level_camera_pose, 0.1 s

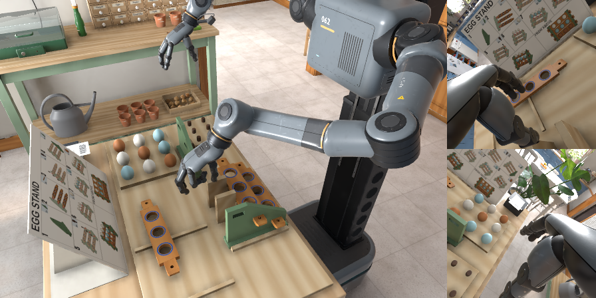R -169 524 1144, 0 100 0, -89 0 -45, 96, tips 17 -13 122, 29 106 123, 6 107 125, -18 107 121. L -79 649 649, 3 100 -4, 92 -1 40, 67, tips 16 -5 124, 27 -89 125, 6 -89 125, -13 -40 66. Base. Camera 812, -1 63 77, 100 2 0
R458631536500600500411500455096t500500500i500500500m500500500r500500500 L480662412503600496592499540067t500500500i500500500m500500500r500500500 B500500500

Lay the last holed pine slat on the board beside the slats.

L472664401503600495591499541067
